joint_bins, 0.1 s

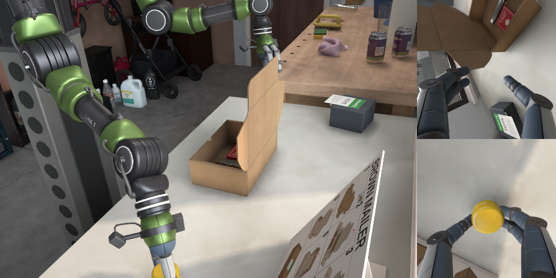R joints 24 19 57 -23 -40 -144, 573 -467 46, 0 0 -100, -68 73 0, 37, tips 0 -26 145, 12 28 147, -12 27 147. L joints 15 11 89 12 -96 -71, 590 223 201, 42 -67 -61, -32 52 -79, 60, tips 0 39 146, 12 -38 147, -12 -38 147. Torso joints 790. Base. Camera 884 -858 607, -39 78 -49, 91 40 -8

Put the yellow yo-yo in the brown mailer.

128 128 128 128 128 128 45 128 128 128 128 128 128 128 128 128 128 128 128 128 128 128 123 128 128 128 128 128 128 128 128 128 128 128 128 128
